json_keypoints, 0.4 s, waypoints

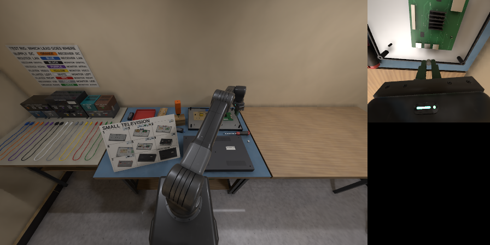R 716 -455 62, 3 -17 -98, 99 17 0, 12. Base. Head 0 45. Camera -86 -3 757, 71 0 -71, 0 -100 0
{"arm": {"points": [712.6, -434.5, 179.8, 699.9, -457.8, 61.6, 731.7, -452.4, 61.6]}, "base": [0.0, 0.0, 0.000], "head": [0.001, 0.785]}

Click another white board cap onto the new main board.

{"arm": {"points": [753.0, -380.8, 179.8, 752.9, -404.3, 61.7, 770.8, -395.0, 61.6]}, "base": [0.0, -0.1, 0.000]}
